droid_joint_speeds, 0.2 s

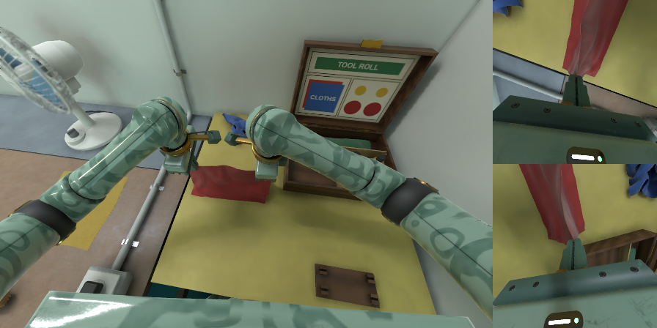R joints 59 14 -64 106 95 -141 39, 452 -33 881, 23 -3 -97, 97 -5 23, 2. L joints 44 31 -43 117 95 -139 14, 460 169 880, 21 -2 -98, -98 5 -21, 2. Torso joints 304. Base. Head 3 54. Camera 152 4 1329, 58 3 -81, 5 -100 0

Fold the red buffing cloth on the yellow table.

[0.20, 0.04, -0.03, 0.11, 0.09, -0.06, 0.18, 1.00, 0.14, -0.03, 0.03, 0.05, 0.00, -0.08, 0.01, 1.00, 0.000, 0.000, 0.000, 0.00, 0.00, 0.00]
